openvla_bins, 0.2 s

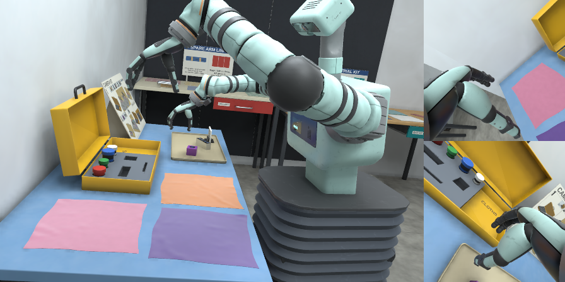R -125 -53 1407, -11 96 27, -99 -11 -2, 56, tips 13 5 105, 18 74 105, 3 73 105. L -129 -121 791, -10 96 28, 98 5 19, 81, tips 13 10 103, 18 -89 104, 3 -90 105. Base. Camera 488, 11 -96 -28

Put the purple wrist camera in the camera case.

145 123 154 128 133 131 178 128 128 128 128 128 128 128 128 128 128 128 128 128 128 128 255 128 128 128 128 128 128 128 128 128 128 128 128
